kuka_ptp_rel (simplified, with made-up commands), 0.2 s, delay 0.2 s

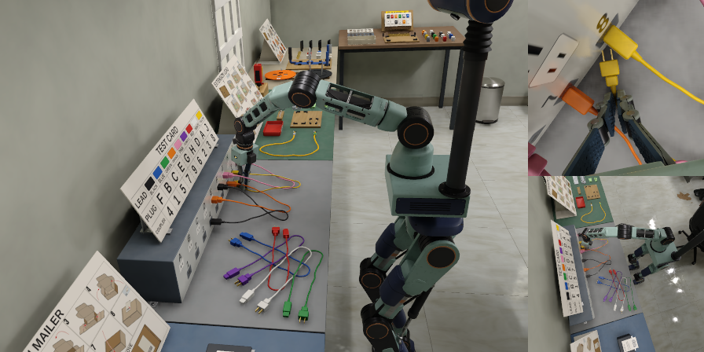R joints 3 67 -30 69 37 45 -3, 646 -223 23, 12 -6 -99, -60 -80 -2, 6. Torso joints 388. Base. Camera 260 1380 968, 16 -86 -48, -99 -15 -7

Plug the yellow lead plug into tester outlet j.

PTP_REL {A1 0.41, A2 -1.46, A3 0.71, A4 2.58, A5 -0.52, A6 -1.46, A7 -3.54}
GRIP(0.0)
